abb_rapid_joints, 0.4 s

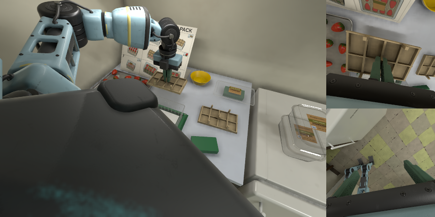R joints 8 109 14 132 105 -79 44, 331 -373 200, 0 0 -100, 0 -100 0, 110. L joints 130 73 -119 98 -86 79 51, 455 472 122, 2 1 -100, 46 -89 0, 4. Torso joints 463. Base. Head 53 50. Camera 124 62 527, 39 52 -76, 80 -60 0
T_ROB_R: MoveAbsJ [8.2,108.6,13.7,131.9,105.0,-79.4,44.5], vmax, fine, tool0;
T_ROB_R: g_MoveTo 110.0;
T_ROB_L: MoveAbsJ [130.0,73.2,-119.2,98.3,-86.2,79.4,51.0], vmax, fine, tool0;
T_ROB_L: g_MoveTo 4.2;
Set_torso [463.1];
Set_base [0.0,0.0,0.0];
Set_head [53.2,49.6];

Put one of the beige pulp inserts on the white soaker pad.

T_ROB_R: MoveAbsJ [8.3,108.6,13.7,131.9,105.1,-79.4,44.5], vmax, fine, tool0;
T_ROB_L: MoveAbsJ [132.4,80.9,-116.6,120.9,-89.3,84.8,66.7], vmax, fine, tool0;
T_ROB_L: g_MoveTo 4.5;
Set_base [-0.1,0.0,0.0];
